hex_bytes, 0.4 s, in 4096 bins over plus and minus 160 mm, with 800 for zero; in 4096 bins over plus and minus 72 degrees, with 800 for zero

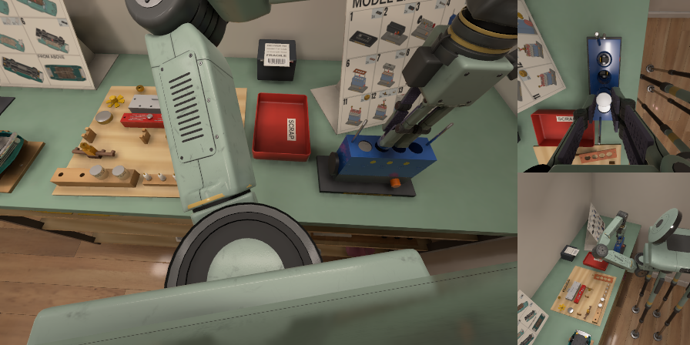R 240 278 236, 0 100 0, -5 0 -100, 24. Base. Head -8 61. Camera 449, 0 88 48, 100 0 0

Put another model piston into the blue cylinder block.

80580281C800800800FFF800800800800800
